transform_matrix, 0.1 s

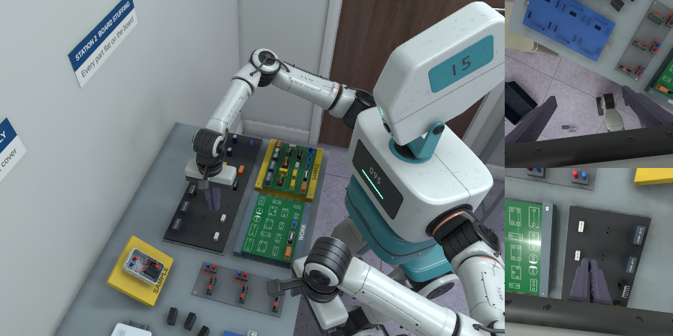R 519 -194 61, 1 0 -100, 82 -58 1, 5. L 436 251 190, 0 0 -100, 0 -100 0, 128. Base. Camera 659 508 1040, -23 -62 -75, -94 34 0
right matrix: 0.576 0.818 0.009 0.519 0.818 -0.576 0.000 -0.194 0.005 0.007 -1.000 0.061; gripper: 0.005
left matrix: 1.000 0.001 0.000 0.436 0.001 -1.000 -0.001 0.251 0.000 0.001 -1.000 0.190; gripper: 0.128
base: 0.000 0.000 0.000

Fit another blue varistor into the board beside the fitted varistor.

right matrix: 0.576 0.817 -0.004 0.471 0.817 -0.576 -0.004 -0.173 -0.006 -0.001 -1.000 0.062; gripper: 0.000
